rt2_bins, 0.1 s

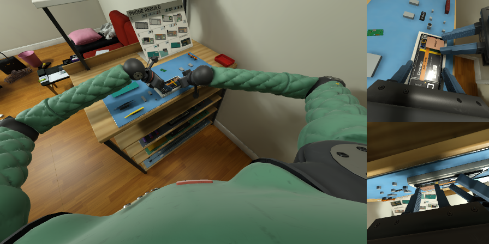R 703 -143 47, 72 32 -61, -41 91 0, 34. L 702 -57 39, 28 -61 -74, -91 -42 0, 75. Base. Camera 129 -18 506, 54 -13 -83, -24 -97 0

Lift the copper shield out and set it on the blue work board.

0 128 128 128 128 128 128 181 128 128 128 128 128 128 94 128 128 128
